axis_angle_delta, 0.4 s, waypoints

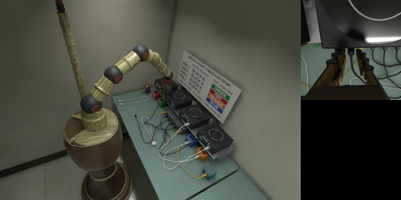R 686 272 173, 6 1 -100, 16 -99 0, 26. Base. Camera 124 -779 1164, 27 71 -65, 95 -30 7

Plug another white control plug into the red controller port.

position: 0.1 0.0 -0.1; rotation: 0.02 0.99 0.17 0.1; gripper: 5.0
base: 0.0 0.0 0.0
